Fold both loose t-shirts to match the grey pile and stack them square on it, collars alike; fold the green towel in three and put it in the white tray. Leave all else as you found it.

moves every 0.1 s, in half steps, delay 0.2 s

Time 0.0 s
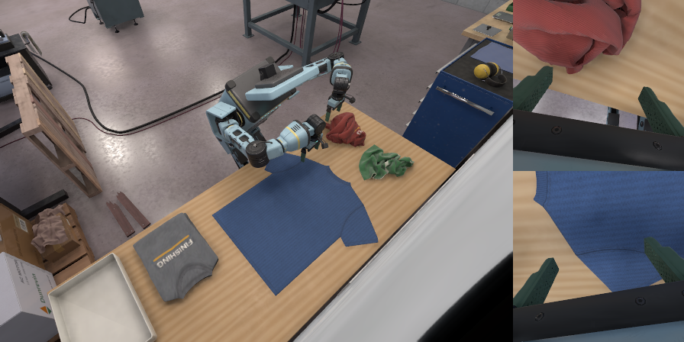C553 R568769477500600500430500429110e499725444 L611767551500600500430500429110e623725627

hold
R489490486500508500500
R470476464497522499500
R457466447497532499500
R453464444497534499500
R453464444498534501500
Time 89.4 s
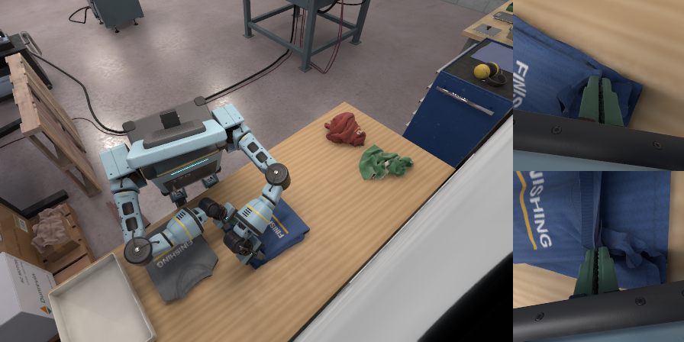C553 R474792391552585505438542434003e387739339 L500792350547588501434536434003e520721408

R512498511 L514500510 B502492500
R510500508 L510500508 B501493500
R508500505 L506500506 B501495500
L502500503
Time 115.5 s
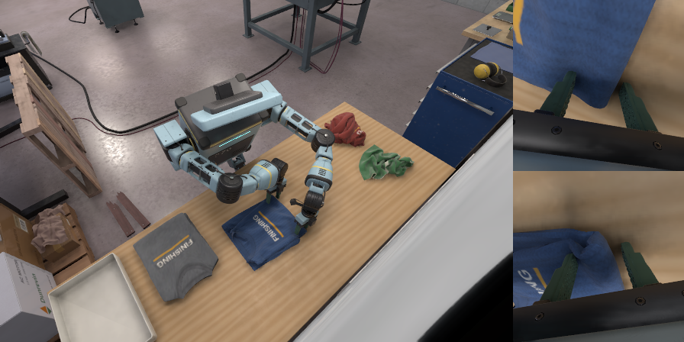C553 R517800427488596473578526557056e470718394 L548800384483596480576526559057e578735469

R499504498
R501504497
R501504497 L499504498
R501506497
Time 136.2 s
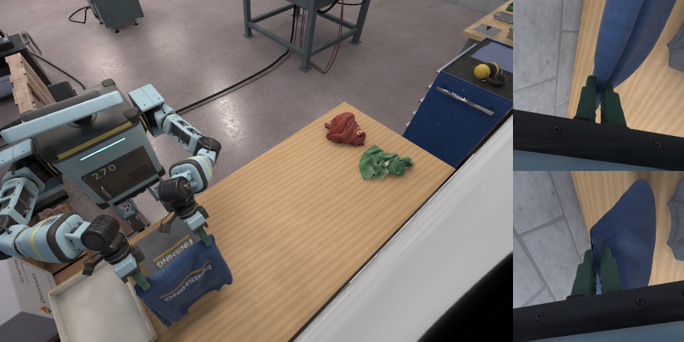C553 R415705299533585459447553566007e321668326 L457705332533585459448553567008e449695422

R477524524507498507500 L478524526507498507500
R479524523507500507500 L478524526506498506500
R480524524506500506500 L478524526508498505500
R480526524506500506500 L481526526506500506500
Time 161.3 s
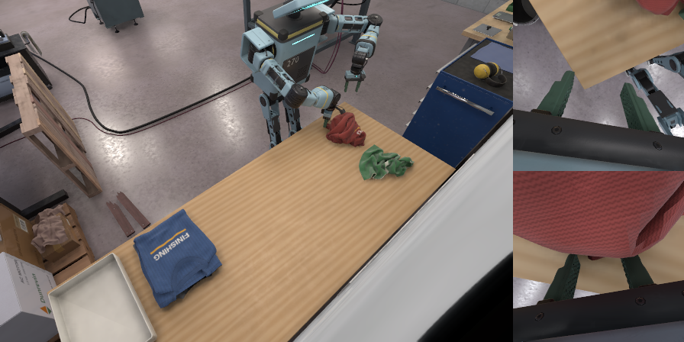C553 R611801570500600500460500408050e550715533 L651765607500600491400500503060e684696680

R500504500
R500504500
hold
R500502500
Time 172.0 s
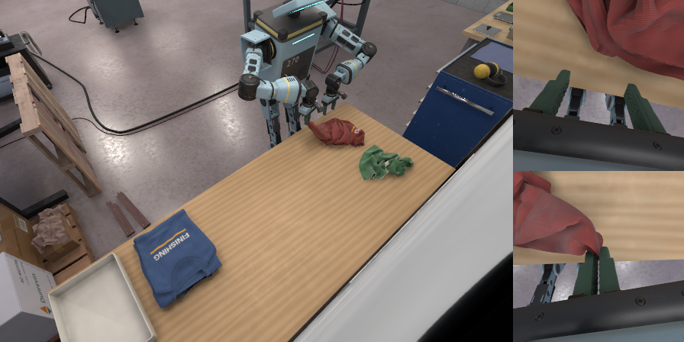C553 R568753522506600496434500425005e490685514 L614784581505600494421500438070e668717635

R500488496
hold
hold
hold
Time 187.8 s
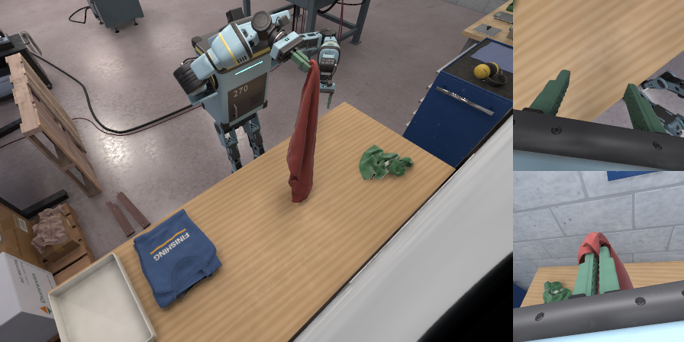C553 R545623446570534437433500425005e440639464 L586738536492591459402500520070e604693635

hold
hold
hold
hold
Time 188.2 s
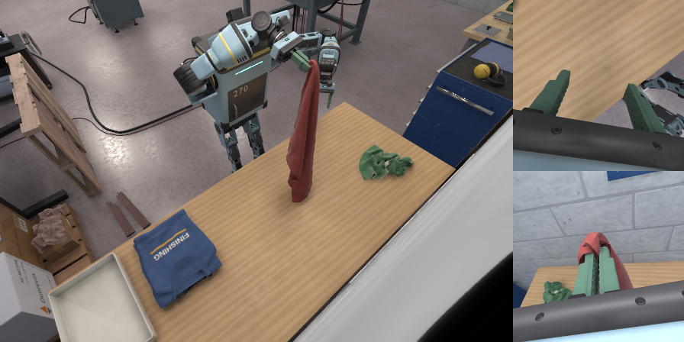C553 R545623446570534437433500425005e440639464 L586738536492591459402500520070e604693635

hold
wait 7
L474480467489504505500
L447460434478508507500e513498461
L435452420474508507500e515496448
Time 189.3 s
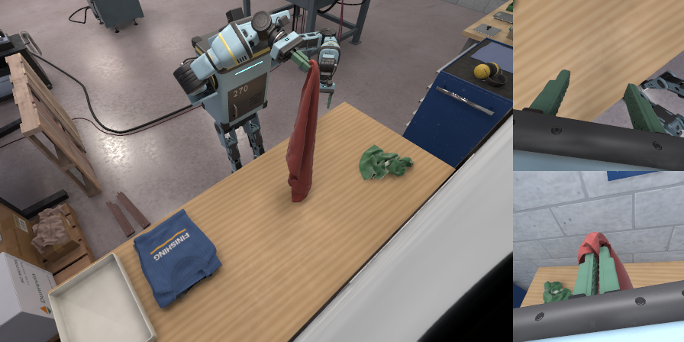C553 R545623446570534437433500425005e440639464 L585738535492590458402500520070e604693635

L435450420471508507500
L436452422472508508500
L436452422472506508500
L438450421472506508500
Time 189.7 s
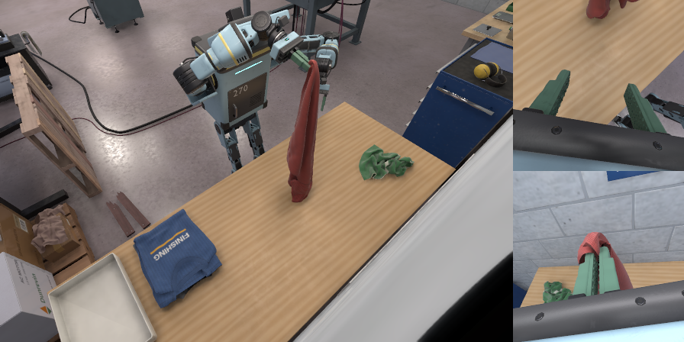C553 R545623446570534437433500425005e440639464 L571727519484580442404499526070e606693625

L437450424472508508500
L437450424472508508500e502504432
L442454430474506507500e500504433
L463470457483504503500
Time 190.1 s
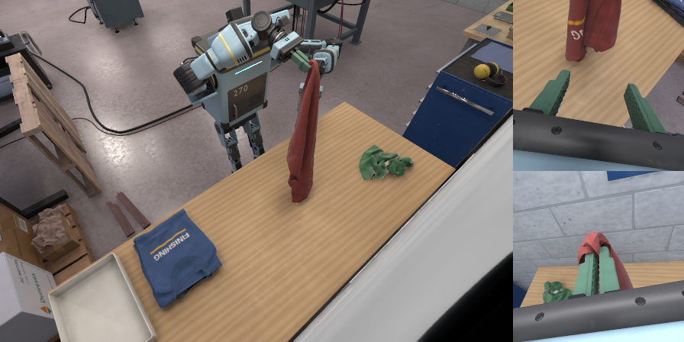C553 R545623446570534437433500425005e440639464 L558717503475566429405499532070e608695610

L489490486494502502500
hold
hold
hold
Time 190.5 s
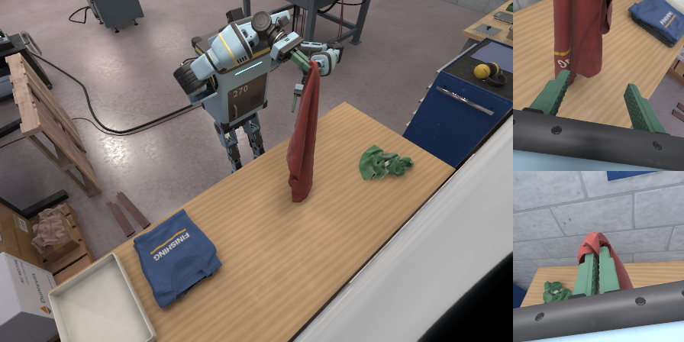C553 R545623446570534438434500425005e440639464 L551711495472557423406500534070e608696601

hold
hold
hold
hold
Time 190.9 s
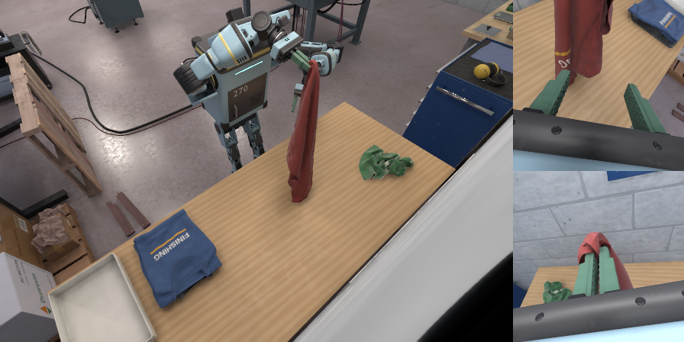C553 R545623446570534437433500425005e440639464 L551712495472557423406499534070e608696601

hold
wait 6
L490502469496498500482
L480506439494496502500
L475508426492494503500
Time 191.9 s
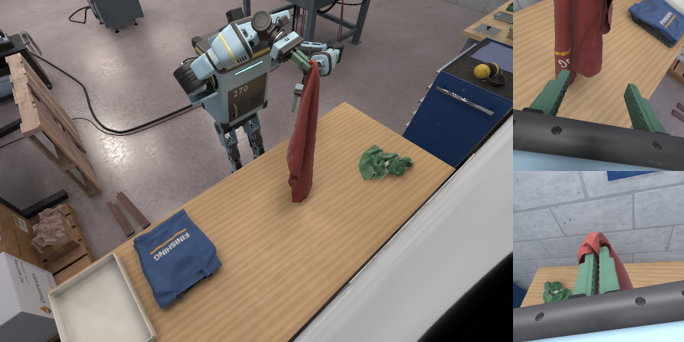C553 R545623446570534437433500425005e440639464 L551712495472557423406499534070e608696601

L476506428492494503500
L476506428491494501500
L479506433493494500500
L482508445496496500500
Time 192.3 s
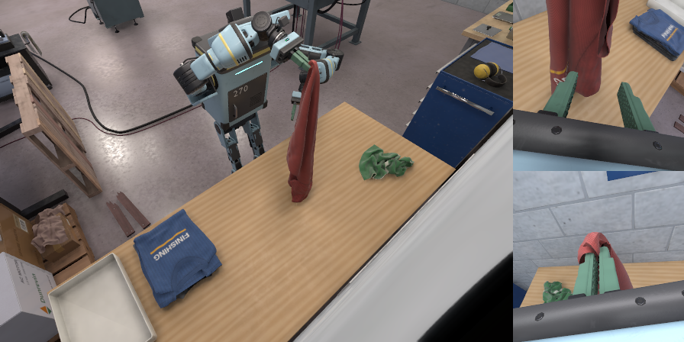C553 R545623446570534437433500425005e440639464 L546713481474553419405499531052e605700587

L487510461
L491510468e488500474
L492510469
L490508469
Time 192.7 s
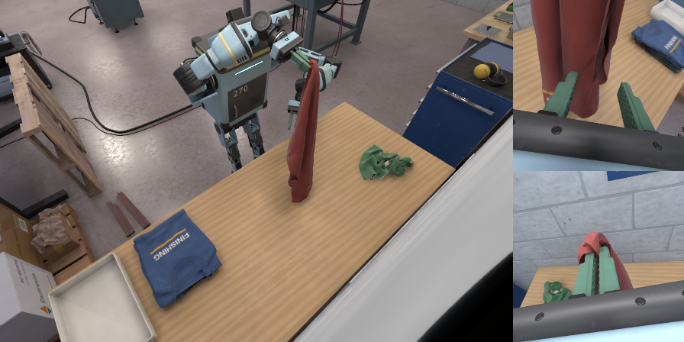C553 R545623446570534437433500425005e440639464 L542715469476550417404500528052e601703576

L491512470
L495506482
L498502494
hold
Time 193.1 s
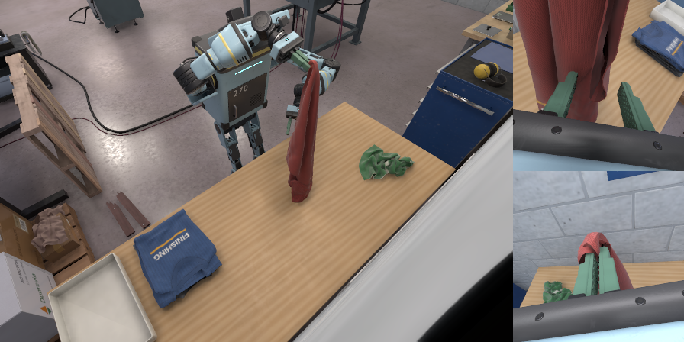C553 R545623446570534437433500425005e440639464 L540717462476550417404500528052e598703570

hold
hold
L500500500500500500460
L500500500500500500460
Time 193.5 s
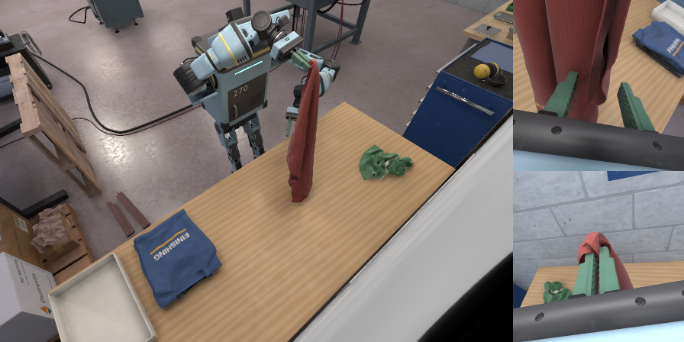C553 R545623447570534437434500425005e440639464 L540717461476550417404500528052e598703569

L500500500500500500460
L500500500500500500466
hold
hold
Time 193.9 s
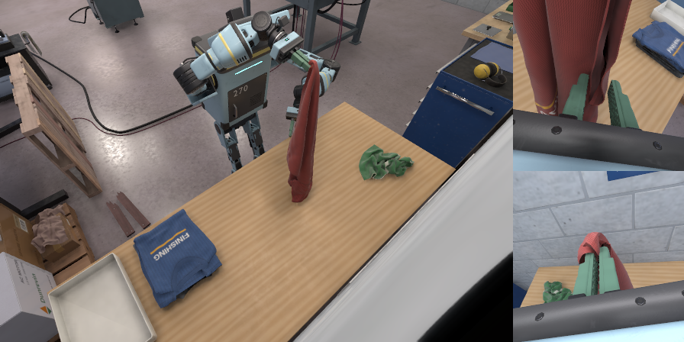C553 R545623446570534437433500425005e440639464 L540717461476550417404500528020e598704569

hold
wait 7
R494500499 L521480515502500499500
R490502499501500502500 L541462528505502497500
R488500500 L549454536507502496500
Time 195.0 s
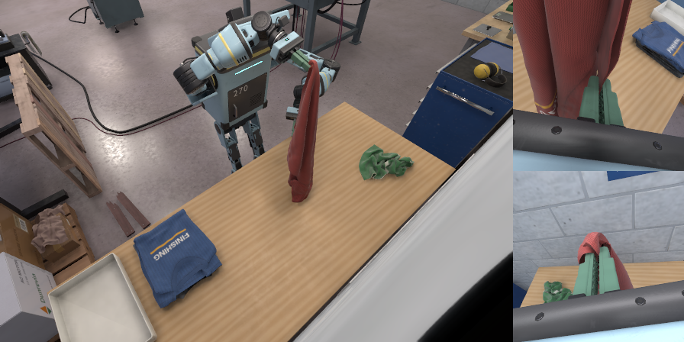C553 R545623446570534437433500425005e440639464 L540717461476550417404500528003e598704569

R490502499501500502500 L547456537507502496500
R491502496 L549456536507502496500
R488502496 L549456533507500496500
R488502496501500502500 L549456533507500496500
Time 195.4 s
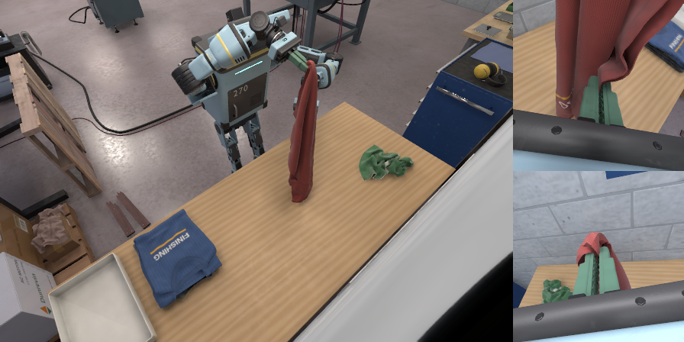C553 R543624446570535438434500425005e438639464 L550708468476554419404502529003e602696577

R489500498 L549454536507500496500
R490500499 L549454536507502496500e511466536
R488502500501500502500 L547454534506502494500
R486504497 L545450530506500491500
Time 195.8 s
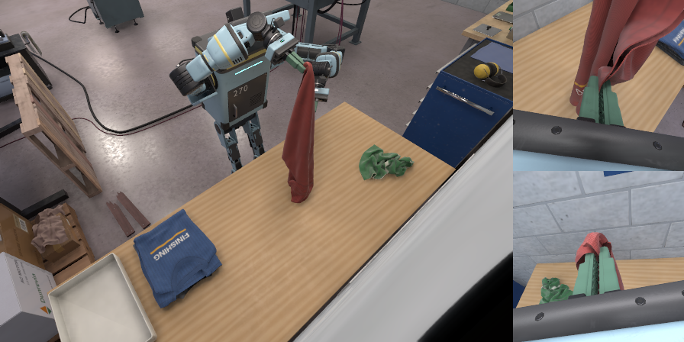C553 R541624445570537438434500425005e436640463 L560699475478558422405504530003e605690585

R483504496503500501500 L540440526509500487500
R483508496504500502500 L538438526510500486500
R485508498502498503500 L538438526509500487500
R485508498 L539438528508498486500
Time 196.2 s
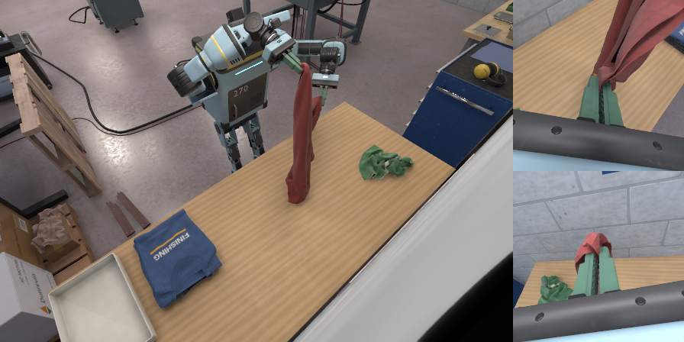C553 R538625445569538439434500425005e434640462 L570688482481563425405508531003e606682590

R485506498501500502500 L539440528508498486500
R485506498504500502500 L538438526509500487500e490456504
R485506498502498503500 L538438526509500487500
R485508498501498502500 L539438525508500486500
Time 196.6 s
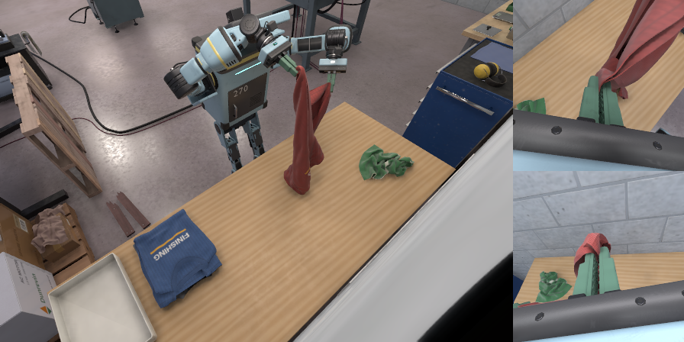C553 R535627444569540440435500424005e431641461 L578674488489569429406516531003e605674591

R485512495502498503500 L539442525508500486500
R486506497 L538438526508498486500
R485506498501498502500 L538436526508498486500
R486508500504498502500 L529438520506496480500
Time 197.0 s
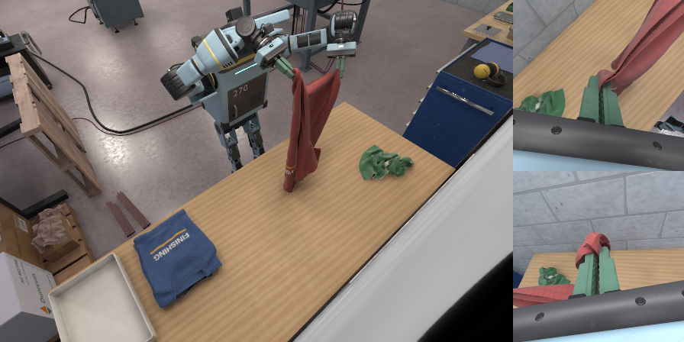C553 R531628444569543442436500423005e428643460 L587661493495574433408523532003e603666591

R488510500505496504500 L519440514501492471500
R488510500503496505500 L515440512499492468500e482456505
R488512500503496505500 L515438512497492469500e482458505
R488512500503496505500 L516438514497492469500e481460503
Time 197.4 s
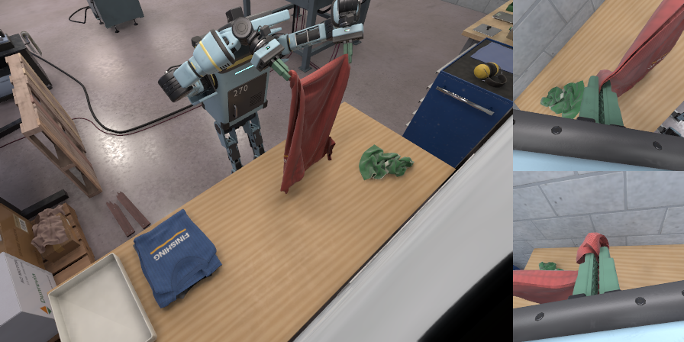C553 R529630444570545444437500422005e426644459 L593648497509576436412536530003e600657590

R489510502503496505500 L515440512498492471500
L509460506497494481500
R498504501 L504488502
hold
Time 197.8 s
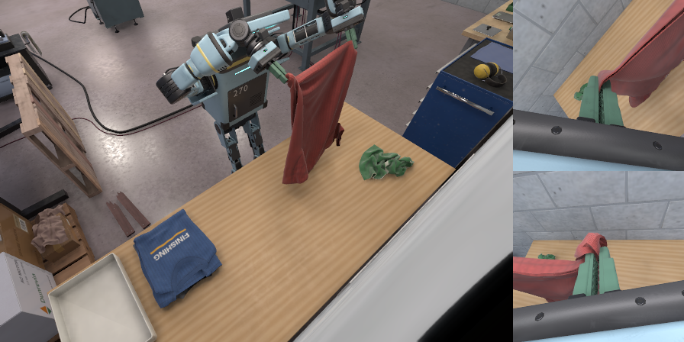C553 R526632444569549448440500420005e424645459 L596635500529571435421556525003e595648591

L503500501500500500500
hold
hold
hold
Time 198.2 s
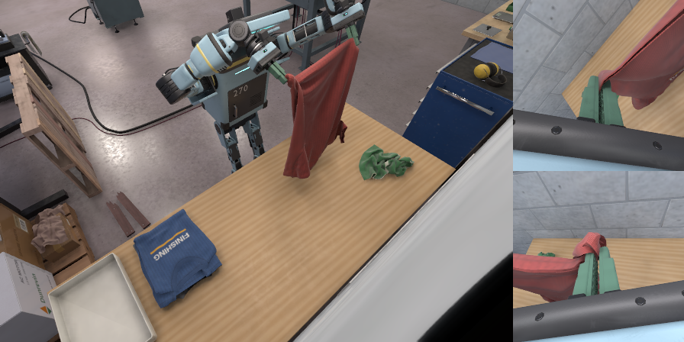C553 R526633444569550448440500420005e424645459 L597633500532569435422558524003e595648591

hold
L500500500
hold
hold
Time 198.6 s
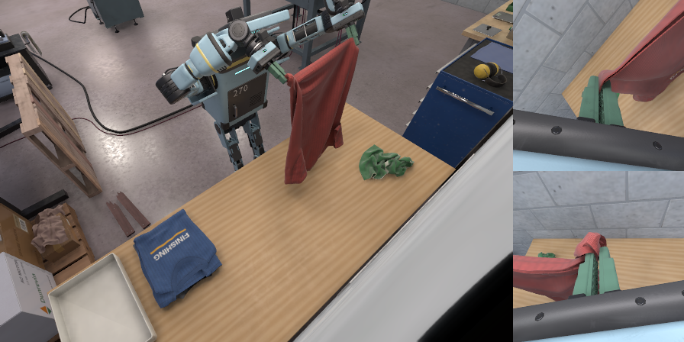C553 R526633444569550448440500420005e423645459 L597633500532569435422558524003e595648591

hold
B502498503
B508494513
B518488529
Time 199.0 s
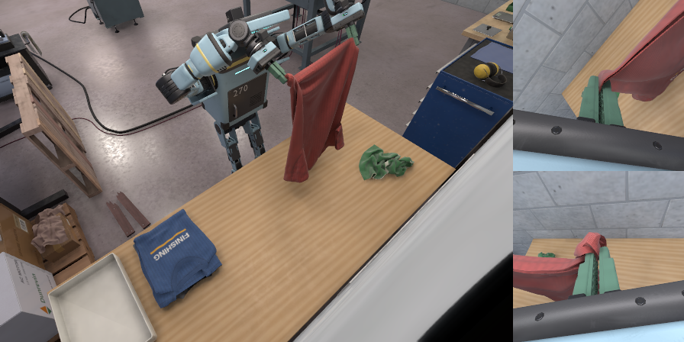C553 R526633444569550448440500420005e423645459 L597633500532569435422558524003e595648591

B528482544
B537477556
B543474565
R502500496 B546473570
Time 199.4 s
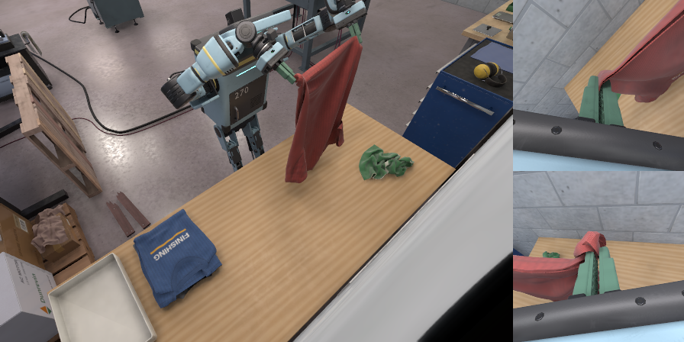C553 R536632442573549453446500416005e433645447 L602633503537569438421558517003e594648592

R501498502500498500500 B545473570
B542474566
B537477558
B530481547
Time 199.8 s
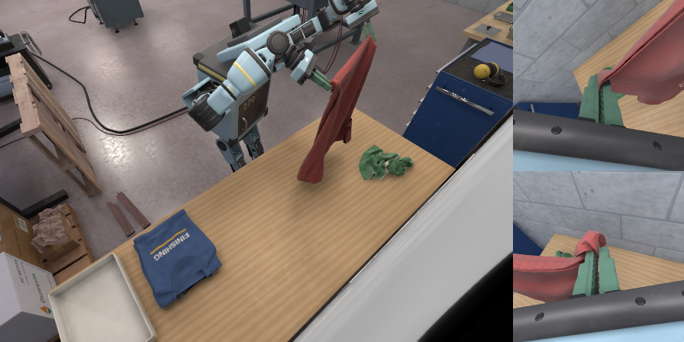C553 R565633433581550469465500406004e462645419 L617633507549569447419558501003e591648594

R499498503 B521487534
B511493517
hold
hold
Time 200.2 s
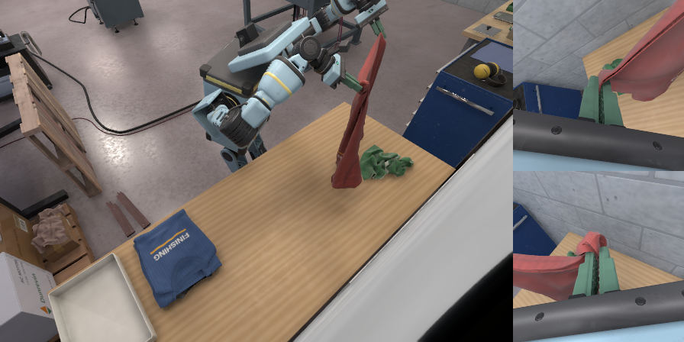C553 R587633431585550482479500402004e487645403 L628633512556569455419558490003e588648595

hold
hold
hold
hold
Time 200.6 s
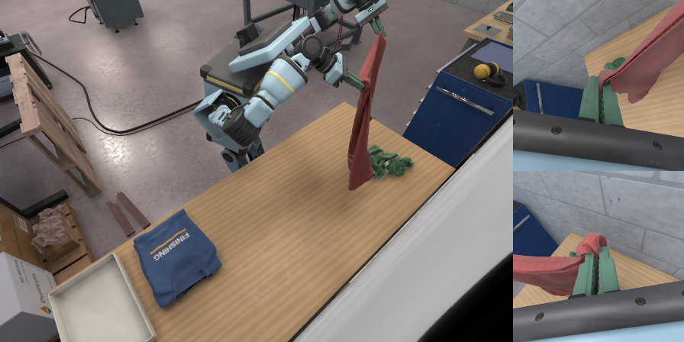C553 R587632433585550482480500402004e488645403 L627633514556569455420558489003e588647595

hold
hold
hold
hold
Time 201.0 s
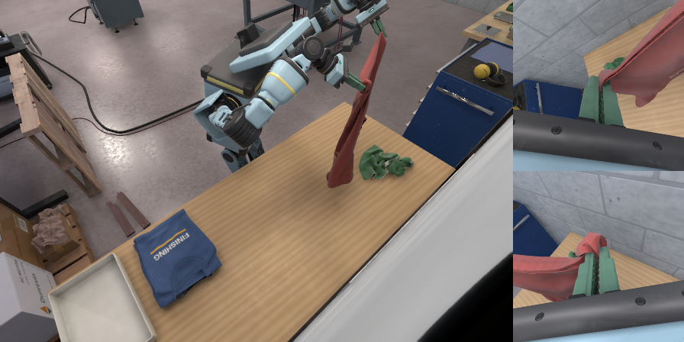C553 R587633432585550482480500402004e488645402 L628633513556569455419558489003e588648594

hold
hold
R498498501
hold
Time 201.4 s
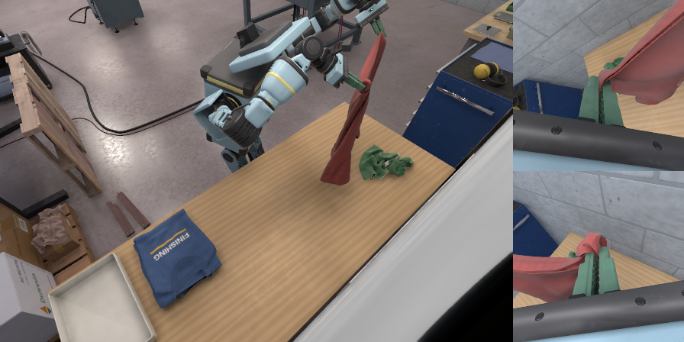C553 R587633432585550482480500402004e488645402 L628633513556569455419558489003e588648594

hold
hold
hold
hold
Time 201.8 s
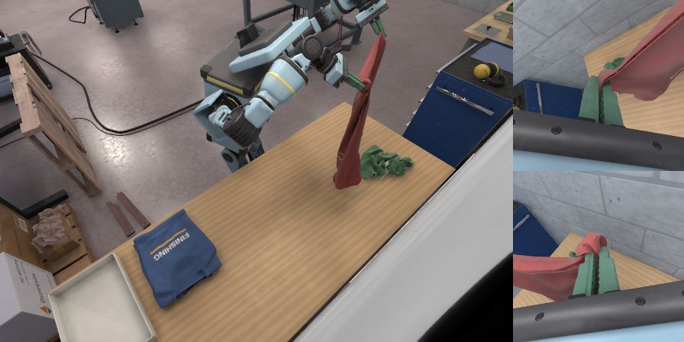C553 R587633432585550482480500402004e488645402 L628633513556569455420558489003e588648594

hold
hold
hold
hold
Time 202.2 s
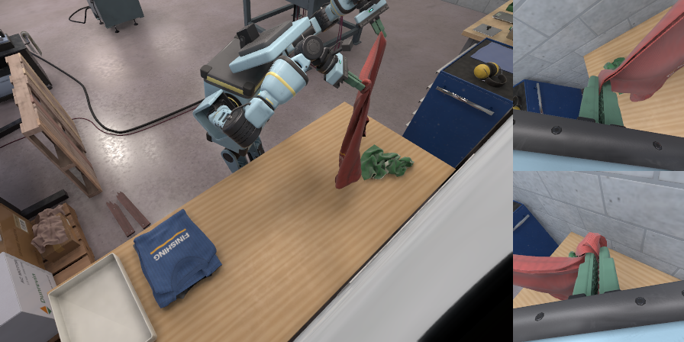C553 R587633432585550482480500402004e488645402 L628633513556569455420558489003e588648594

hold
hold
hold
hold
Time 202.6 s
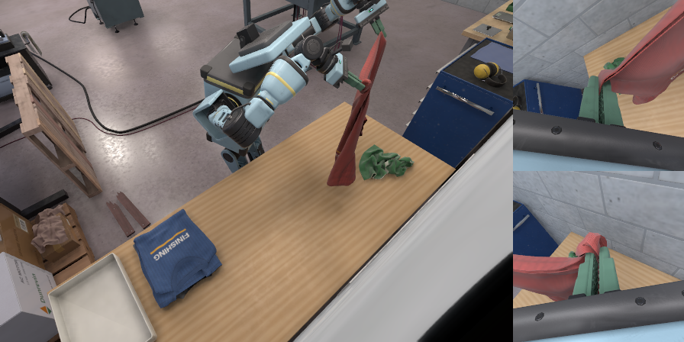C553 R587633432585550482480500402004e488645402 L628633513556569455420558489003e588648594

hold
hold
hold
hold
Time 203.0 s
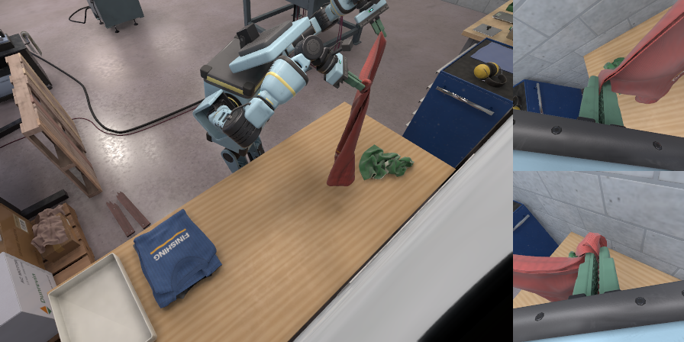C553 R587633432585550482480500402004e488645402 L628633513556569455420558489003e588648594

hold
hold
hold
hold
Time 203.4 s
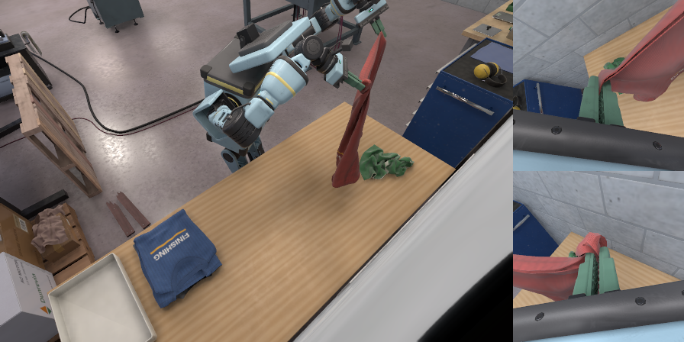C553 R587633432585550482480500402004e488645402 L628633513556569455420558489003e588648594

hold
hold
hold
hold
